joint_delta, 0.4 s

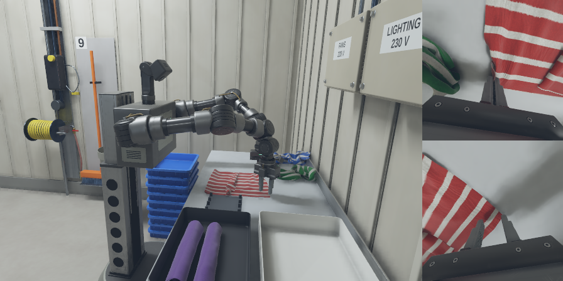R joints 102 -2 -122 58 -67 27 96, 634 -78 30, 0 0 -100, 83 -55 0, 38. L joints 106 13 -126 79 -60 22 68, 605 174 21, 0 0 -100, -100 -3 0, 2. Torso joints 624. Base. Camera 580 -1249 558, -17 95 -25, 98 17 1

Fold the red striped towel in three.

R520500477518520522383500 L500500500499500500500502
